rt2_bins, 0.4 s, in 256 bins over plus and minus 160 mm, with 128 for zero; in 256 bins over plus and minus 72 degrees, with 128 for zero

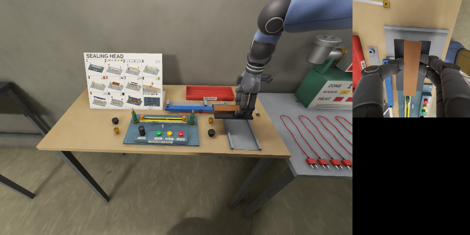R 647 -336 129, 0 1 -100, -99 12 0, 33, tips 0 -28 176, 15 28 178, -15 28 178. Base. Head -4 43. Camera 138 -13 573, 72 -5 -69, -7 -100 0

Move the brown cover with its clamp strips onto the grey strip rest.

0 123 91 80 128 128 128 225 128 128 128 128 128 128 128 128 128 128 128 128 128 128
